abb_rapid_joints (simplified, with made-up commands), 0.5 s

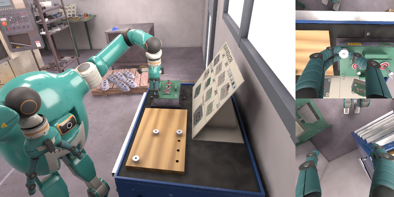R joints 110 68 -55 122 114 -103 -6, 367 -149 1074, 0 0 -100, 0 100 0, 126, tips 0 -75 146, 12 74 147, -12 74 147. L joints 105 117 -72 124 -67 93 146, 335 406 1039, 0 0 -100, -40 92 0, 15, tips 0 17 145, 12 -16 146, -12 -16 146. Torso joints 436. Base. Camera 842 -281 1534, -54 66 -52, 80 59 -8
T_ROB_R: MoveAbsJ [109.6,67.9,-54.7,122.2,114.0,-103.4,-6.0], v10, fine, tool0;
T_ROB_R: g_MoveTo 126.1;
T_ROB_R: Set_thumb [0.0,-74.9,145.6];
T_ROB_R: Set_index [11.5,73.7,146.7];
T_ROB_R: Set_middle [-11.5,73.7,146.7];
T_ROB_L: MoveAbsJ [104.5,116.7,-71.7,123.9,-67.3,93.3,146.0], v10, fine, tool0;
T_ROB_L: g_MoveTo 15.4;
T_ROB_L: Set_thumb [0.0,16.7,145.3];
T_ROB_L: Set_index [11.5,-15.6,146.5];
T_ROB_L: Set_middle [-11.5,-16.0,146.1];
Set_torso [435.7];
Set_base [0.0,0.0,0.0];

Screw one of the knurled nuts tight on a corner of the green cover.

T_ROB_R: MoveAbsJ [109.4,67.9,-54.7,122.2,113.9,-103.3,-6.1], v10, fine, tool0;
T_ROB_R: Set_index [11.5,73.6,146.8];
T_ROB_R: Set_middle [-11.5,73.6,146.8];
T_ROB_L: MoveAbsJ [109.9,116.1,-76.9,123.7,-68.2,93.7,83.8], v50, fine, tool0;
T_ROB_L: g_MoveTo 0.9;
T_ROB_L: Set_thumb [0.0,5.0,140.8];
T_ROB_L: Set_index [11.5,-6.6,143.2];
T_ROB_L: Set_middle [-11.5,-7.0,143.1];
Set_base [0.1,0.0,0.0];
